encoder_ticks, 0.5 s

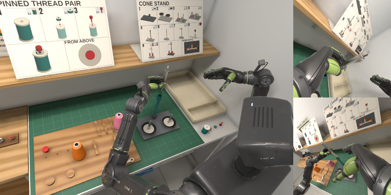R joints 26 51 37 127 98 -93 72, 358 -284 1183, 16 89 -42, 98 -18 0, 96, tips 15 -12 123, 21 106 124, 4 106 125, -13 107 122, -28 104 102. L joints 49 13 -37 98 66 -40 75, 521 -112 1120, -18 -98 0, -98 18 3, 6, tips 14 -35 124, 25 -55 125, 5 -57 126, -10 -43 56, -22 -42 51. Torso joints 380. Base. Camera 43 415 1681, 53 -48 -70, -56 -81 14
2341,2626,2470,3487,3161,995,2865,96,15,-12,123,21,106,124,4,106,125,-13,107,122,-28,104,102,2605,2195,1624,3168,2804,1597,2899,6,14,-35,124,25,-55,125,5,-57,126,-10,-43,56,-22,-42,51,380,0,0,2048

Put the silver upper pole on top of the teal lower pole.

2341,2626,2470,3488,3161,995,2865,96,15,-12,123,21,106,124,4,106,125,-13,107,122,-28,104,102,2607,2196,1622,3161,2815,1593,2893,0,19,-58,115,21,-41,119,5,-47,121,-10,-43,56,-21,-42,51,380,0,0,2048
